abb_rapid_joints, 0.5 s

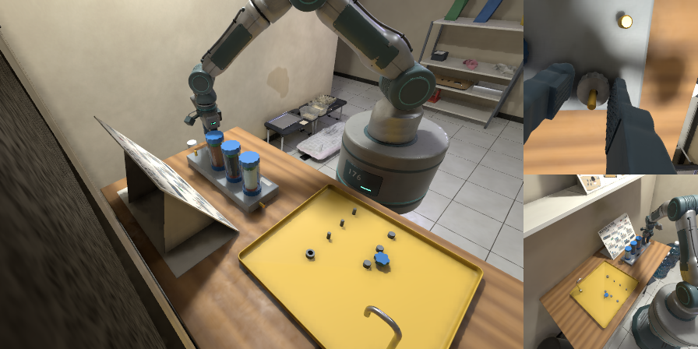R joints 41 45 87 -4 45 154, 507 -425 58, 1 -7 -100, -21 -98 7, 38. Torso joints 142. Base. Camera 857 328 569, -47 -61 -64, -77 63 -4
MoveAbsJ [40.7,45.0,86.6,-3.9,45.0,153.8], vmax, fine, tool0;
g_MoveTo 37.8;
Set_torso [142.0];
Set_base [0.0,0.0,0.0];

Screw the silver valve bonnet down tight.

MoveAbsJ [41.2,45.6,85.5,2.6,44.7,91.2], vmax, fine, tool0;
